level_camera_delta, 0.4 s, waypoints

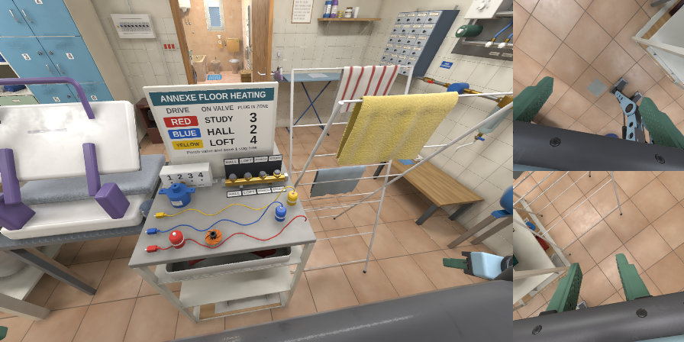R 522 472 186, 14 88 46, 95 1 -30, 44. L -568 476 24, 0 100 0, 80 0 60, 110. Base. Head -8 40. Camera 567, 0 64 77, 100 0 0

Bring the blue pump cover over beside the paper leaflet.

R500500500500499500500 L502493504500501500500 B500500500 E499500
